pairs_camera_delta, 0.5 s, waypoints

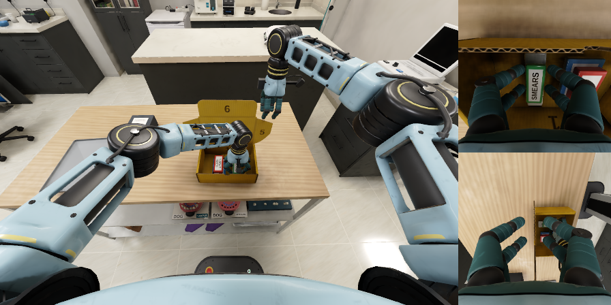R 145 -151 581, 0 64 77, -1 77 -64, 27, tips 19 -22 131, 19 22 131, -19 22 131, -19 -21 131. L 35 71 697, 0 61 79, -100 -1 1, 33, tips 19 26 130, 19 -22 130, -19 -24 130, -19 25 130. Base. Head 0 52. Camera 625, 0 -61 -79

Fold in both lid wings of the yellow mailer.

R: position x=+0 y=+0 z=+0 rotation rx=+0.0 ry=+0.0 rz=+0.0 grip=+1 thumb thumb_x=+0 thumb_y=+0 thumb_z=+0 index index_x=+0 index_y=+0 index_z=+0 middle middle_x=+0 middle_y=+0 middle_z=+0 ring ring_x=+0 ring_y=+0 ring_z=+0 | L: position x=-12 y=-52 z=-65 rotation rx=+0.0 ry=+1.7 rz=+2.2 grip=-2 thumb thumb_x=+0 thumb_y=-2 thumb_z=+1 index index_x=+0 index_y=+0 index_z=+1 middle middle_x=+0 middle_y=+1 middle_z=+1 ring ring_x=+0 ring_y=-2 ring_z=+1 | base forward=+0 left=+0 turn_left=+0.0
